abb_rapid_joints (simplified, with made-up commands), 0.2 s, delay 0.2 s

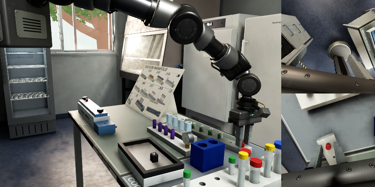R joints 57 66 -124 32 -33 39 41, 308 -808 39, 0 0 -100, -66 75 0, 29. L joints -34 145 30 103 -60 37 145, 503 384 452, 0 0 -100, 0 -100 0, 110. Torso joints 864. Base. Camera -502 -669 362, 94 28 -20, 29 -96 0
T_ROB_R: MoveAbsJ [57.1,66.0,-123.9,31.6,-32.8,39.3,40.7], v10, fine, tool0;
T_ROB_R: g_MoveTo 29.4;
T_ROB_L: MoveAbsJ [-34.2,144.9,29.6,103.5,-59.7,36.8,144.5], v10, fine, tool0;
T_ROB_L: g_MoveTo 110.0;
Set_torso [864.4];
Set_base [0.0,0.0,0.0];

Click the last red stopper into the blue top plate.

T_ROB_R: MoveAbsJ [55.9,65.2,-123.8,30.2,-32.0,40.2,41.3], v30, fine, tool0;
T_ROB_R: g_MoveTo 7.4;
T_ROB_L: MoveAbsJ [-34.3,145.0,29.6,103.4,-59.6,36.9,144.5], v10, fine, tool0;
